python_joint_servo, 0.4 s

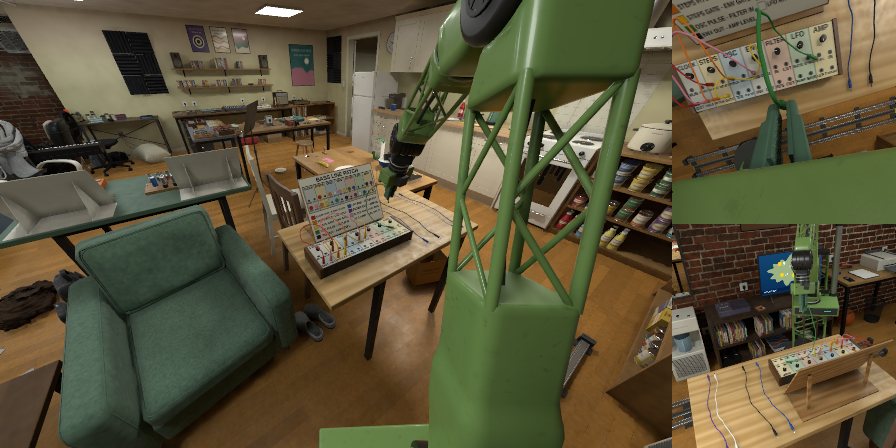R joints 4 18 111 6 34 -37, 781 -32 1090, 30 4 -95, 47 -88 11, 9. Torso joints 554. Base. Head -2 35. Camera 28 192 1493, 82 -3 -57, -3 -100 0
arm.servo_j([0.064, 0.322, 1.930, 0.108, 0.586, -0.654])
arm.gripper.move(0.009)
torso.move(0.554)
base.move(0.000, 0.000, 0.000)
head.move(-0.033, 0.606)

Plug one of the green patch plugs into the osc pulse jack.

arm.servo_j([0.039, 0.337, 2.094, 0.586, 0.343, -1.069])
arm.gripper.move(0.000)
head.move(-0.035, 0.606)
